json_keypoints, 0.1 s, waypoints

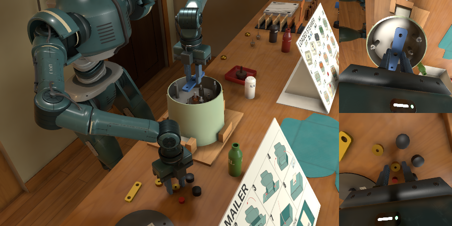R 510 -309 4, 0 0 -100, 42 91 0, 34. L 439 -25 206, -1 1 -100, 100 -1 -1, 25. Base. Camera 883 -836 761, -45 66 -60, 86 50 -10
{"right": {"points": [510.0, -309.5, 124.1, 498.7, -334.0, 4.0, 521.7, -284.6, 4.2]}, "left": {"points": [439.9, -27.2, 325.8, 461.8, -25.7, 205.7, 416.5, -25.3, 206.0]}, "base": [0.0, 0.0, 0.000]}

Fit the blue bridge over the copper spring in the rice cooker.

{"right": {"points": [510.0, -310.2, 124.2, 498.5, -334.4, 4.1, 521.1, -284.8, 4.3]}, "left": {"points": [445.0, -35.4, 299.9, 454.2, -34.1, 179.8, 434.2, -34.2, 179.9]}}
